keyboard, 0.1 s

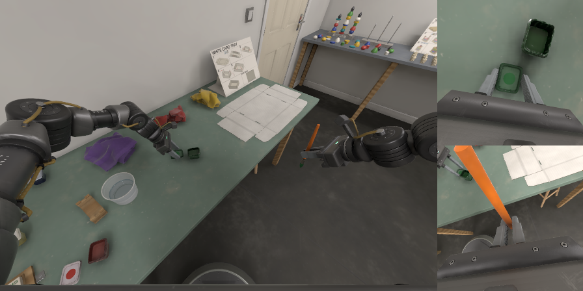R 302 441 361, -43 74 51, 77 0 64, 10. L -205 624 516, 41 91 10, 25 0 -97, 50. Base. Head 0 48. Camera 641, 0 74 67, 100 0 0

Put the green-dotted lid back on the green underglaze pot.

R> x10 L> r12 x10
